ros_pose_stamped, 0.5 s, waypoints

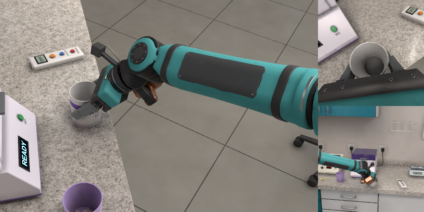R 667 467 51, 28 66 -69, 92 -38 1, 70. Camera -53 525 719, 69 -24 -68, -26 -96 7
pose: {position: {x: 0.6669, y: 0.4675, z: 0.0508}, orientation: {x: -0.765, y: -0.511, z: -0.327, w: 0.215}}
gripper: {position: 0.0701}

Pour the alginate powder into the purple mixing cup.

pose: {position: {x: 0.6669, y: 0.4681, z: 0.0501}, orientation: {x: -0.765, y: -0.512, z: -0.326, w: 0.215}}
gripper: {position: 0.1100}
